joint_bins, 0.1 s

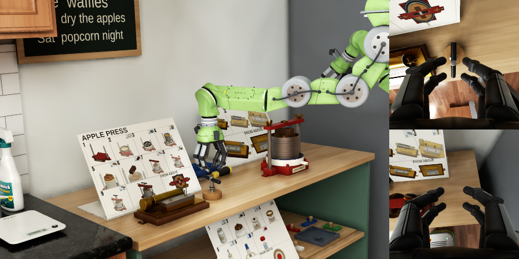R joints 13 -19 82 74 47 -121 125, 579 -286 333, 64 -4 -77, -7 -100 0, 35, tips 18 -26 146, 18 25 147, -18 26 147, -18 -25 147. L joints 27 31 46 17 38 -115 89, 583 459 115, -1 0 -100, -21 -98 0, 30, tips 19 23 147, 18 -23 146, -18 -23 147, -18 22 147. Torso joints 826. Base. Camera -688 1732 592, 71 -67 -19, -69 -72 -4

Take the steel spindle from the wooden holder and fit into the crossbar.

128 128 128 128 128 128 128 72 128 128 128 128 128 128 128 128 128 128 128 128 128 129 125 128 126 132 126 61 128 128 128 128 128 128 128 128 128 128 128 128 128 128 128 128
